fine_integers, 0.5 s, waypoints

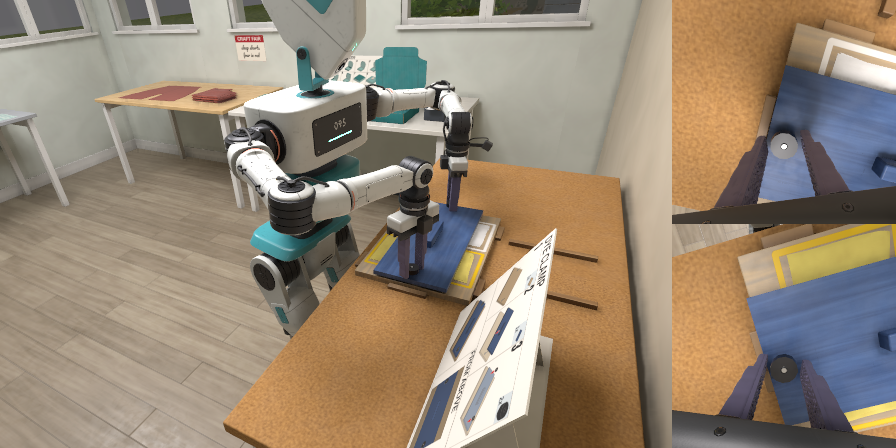R 424 -85 53, 0 0 -100, 22 98 0, 44. L 355 282 53, -1 0 -100, 56 -83 0, 44. Base. Camera 835 -829 679, -57 65 -50, 77 63 -6
42376,-8549,5317,-3477,-31216,-10,4376,35489,28234,5271,30041,9162,-126,4377,0,0,0

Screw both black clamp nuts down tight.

42375,-8545,5414,13079,-28613,60,4376,35462,28205,5299,21106,23282,-58,4377,2,-3,-3
